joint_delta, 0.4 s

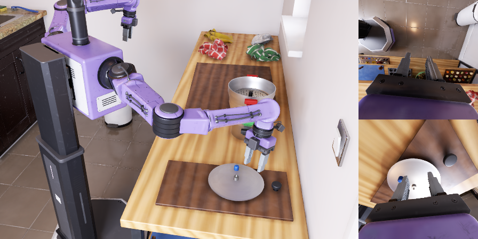R joints 106 106 72 83 45 116 -60, 292 -684 79, -13 1 -99, -1 -100 -1, 48. L joints 118 57 70 90 -34 -129 16, 519 362 233, -8 15 -98, 87 50 1, 40. Torso joints 733. Base. Camera -589 -1226 871, 59 62 -52, 73 -69 0

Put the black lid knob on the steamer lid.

R514423457279628365108500 L500500500499500500500500 B500500500
